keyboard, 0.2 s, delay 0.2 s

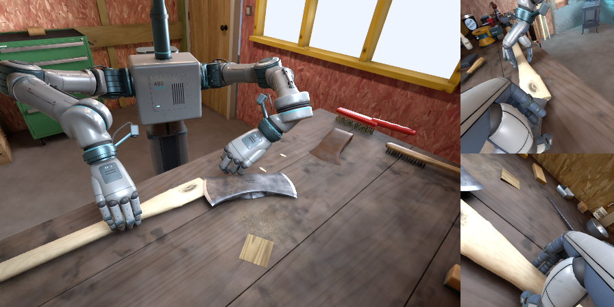R -208 445 390, 0 100 0, 61 0 -79, 37, tips 15 21 122, 21 74 123, 4 73 123, -12 71 120, -28 71 108. L 18 411 539, -22 93 30, 80 0 60, 23, tips 15 -29 123, 24 -68 124, 6 -66 124, -9 -31 79, -18 -32 70. Camera 1437, 2 57 82, 100 -4 0

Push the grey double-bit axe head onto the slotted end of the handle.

R> x15 L> d4 r5 s3 k1 q6 l2 z70 index 0 -4 -1 middle 0 -2 0
